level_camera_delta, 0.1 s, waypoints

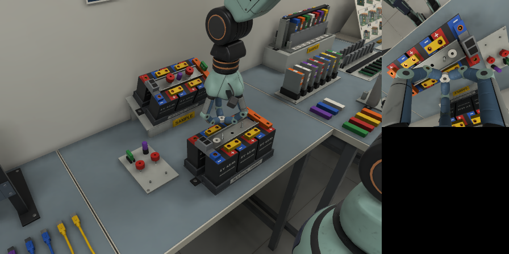R 75 431 572, -1 100 -1, -91 0 40, 15, tips 0 -16 132, 13 8 132, -14 8 132. Base. Camera 584, -1 62 79, 100 1 0

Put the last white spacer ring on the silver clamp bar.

R553505526501504499485t500502499i498497498m503498498 B500500500
